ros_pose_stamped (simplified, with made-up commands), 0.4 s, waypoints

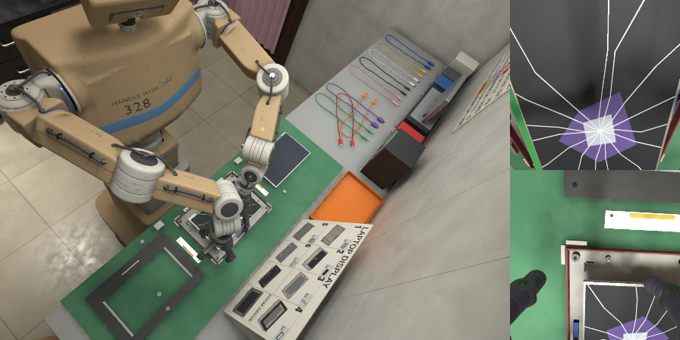R 495 -120 62, 1 -1 -100, -100 -1 -1, 91, tips 0 -54 146, 0 53 147. L 437 -2 35, 0 -30 -95, 100 0 0, 126, tips 0 85 139, 0 -85 140. Base. Camera 602 -359 1012, -18 49 -85, 73 65 21
right_pose: {position: {x: 0.4948, y: -0.1199, z: 0.0623}, orientation: {x: 0.709, y: -0.705, z: 0.004, w: 0.000}}
right_gripper: {position: 0.0905}
right_thumb: {thumb_x: 0.0000, thumb_y: -0.0538, thumb_z: 0.1461}
right_index: {index_x: 0.0000, index_y: 0.0534, index_z: 0.1466}
left_pose: {position: {x: 0.4366, y: -0.0023, z: 0.0347}, orientation: {x: 0.700, y: 0.697, z: -0.109, w: 0.109}}
left_gripper: {position: 0.1261}
left_thumb: {thumb_x: 0.0000, thumb_y: 0.0855, thumb_z: 0.1395}
left_index: {index_x: 0.0000, index_y: -0.0845, index_z: 0.1404}
base: {forward: 0.0000, left: 0.0000, turn_left: 0.000}

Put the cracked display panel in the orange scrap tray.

right_pose: {position: {x: 0.4944, y: -0.1159, z: 0.0710}, orientation: {x: 0.706, y: -0.709, z: 0.001, w: -0.001}}
right_gripper: {position: 0.0902}
right_thumb: {thumb_x: 0.0000, thumb_y: -0.0543, thumb_z: 0.1460}
right_index: {index_x: 0.0000, index_y: 0.0531, index_z: 0.1466}
left_pose: {position: {x: 0.4359, y: -0.0024, z: 0.0307}, orientation: {x: 0.700, y: 0.698, z: -0.109, w: 0.110}}
left_thumb: {thumb_x: 0.0000, thumb_y: 0.0857, thumb_z: 0.1393}
left_index: {index_x: 0.0000, index_y: -0.0849, index_z: 0.1402}
base: {forward: 0.0000, left: -0.0001, turn_left: 0.000}
